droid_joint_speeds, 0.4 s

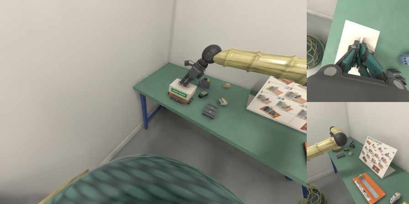R joints 108 37 78 106 105 61 -5, 741 13 137, 13 39 -91, 94 -33 0, 5. Torso joints 467. Base. Camera 126 25 556, 65 22 -73, 33 -95 0

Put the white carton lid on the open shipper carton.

[0.00, 0.00, 0.00, 0.00, -0.01, -0.01, 0.00, 0.74, 0.000, 0.000, 0.000, 0.000]
